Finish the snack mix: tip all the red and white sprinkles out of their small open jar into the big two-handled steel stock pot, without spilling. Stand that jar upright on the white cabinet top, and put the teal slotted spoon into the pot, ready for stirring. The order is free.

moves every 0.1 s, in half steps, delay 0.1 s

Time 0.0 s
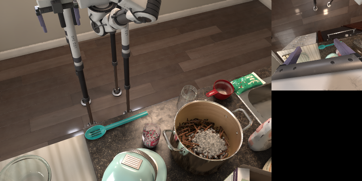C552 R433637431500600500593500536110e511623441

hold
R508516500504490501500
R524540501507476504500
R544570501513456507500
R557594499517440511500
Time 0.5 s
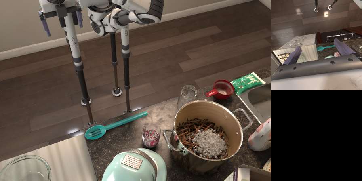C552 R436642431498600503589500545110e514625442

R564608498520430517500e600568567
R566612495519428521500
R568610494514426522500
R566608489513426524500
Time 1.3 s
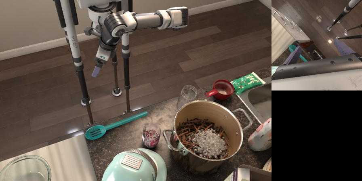C552 R462685426460592503508500600110e549657477

R570592463495426528500
R573586457490426527500
R576578448486426528500
R580570441482426527500
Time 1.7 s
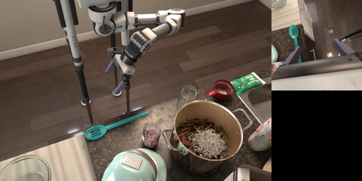C552 R476703417447581475457500590110e553678503

R583560430478428526500
R584546417473428521500
R584534411470432519500
R581524412470436516500
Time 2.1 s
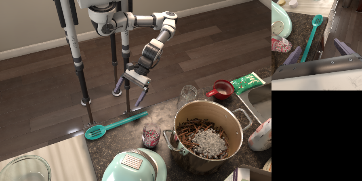C552 R492714402455564438419500558110e548695521

R574518419472444512500
R564514426473450507500
R559512434476456504500
R553510443477460503500
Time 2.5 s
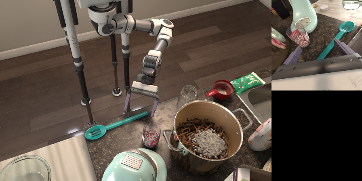C552 R506718386478547414403500525110e544708522

R543510453482468502500
R529508467487478499500
R517504480493488499500
hold
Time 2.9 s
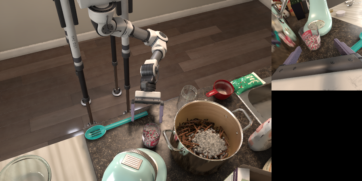C552 R514720378495536407400500505110e537725517

R503500497500498500500
hold
R500500500
R500500497500498500500
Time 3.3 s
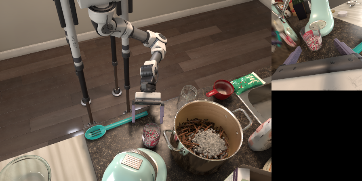C552 R514720377496536407400500504110e536727515

R504502482500492500500
R510506462500486500493
R515512439500480500500
R519514426500476500489
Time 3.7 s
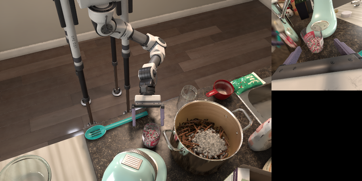C552 R515720372502536407400500497110e535731511

R515514431500480500500
R512512445501488499495e497510441
R510508465e502498466
R505504480499498499500e501498482
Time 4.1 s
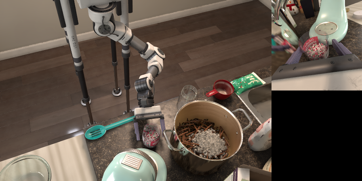C552 R518723359513537408401500486099e532737495

R501502490
hold
hold
R500498500500500500468
hold
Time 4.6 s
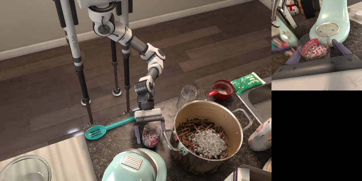C552 R519723357514536408401500485099e532736493

R500500500
hold
hold
hold
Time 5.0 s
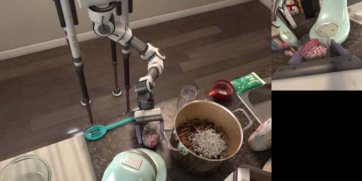C552 R519723357514536408401500486082e532736493

hold
hold
hold
hold
